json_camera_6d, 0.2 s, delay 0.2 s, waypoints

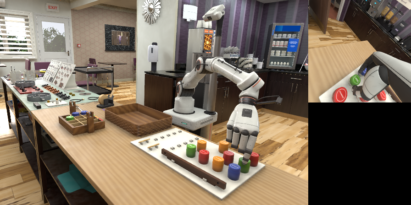R 354 204 810, -3 96 27, -42 23 -88, 31, tips 21 30 176, 21 104 178, 9 62 105, -14 57 93, -31 55 85. Base. Camera 1248, 3 -97 -25
{"arm": {"position": [0.354, 0.204, 0.810], "rotation": [0.909, 0.140, -0.393, -0.416, 0.232, -0.879], "gripper": 0.031, "thumb": [0.021, 0.030, 0.176], "index": [0.021, 0.104, 0.178], "middle": [0.009, 0.062, 0.105], "ring": [-0.014, 0.057, 0.093], "little": [-0.031, 0.055, 0.085]}, "base": [0.000, 0.000, 0.000]}

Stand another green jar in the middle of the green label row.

{"arm": {"position": [0.352, 0.215, 0.813], "rotation": [0.909, 0.141, -0.393, -0.417, 0.232, -0.879], "gripper": 0.030, "thumb": [0.021, 0.031, 0.176], "index": [0.021, 0.102, 0.178], "middle": [0.009, 0.062, 0.105], "ring": [-0.014, 0.056, 0.093], "little": [-0.030, 0.056, 0.085]}, "base": [0.000, 0.000, 0.000]}
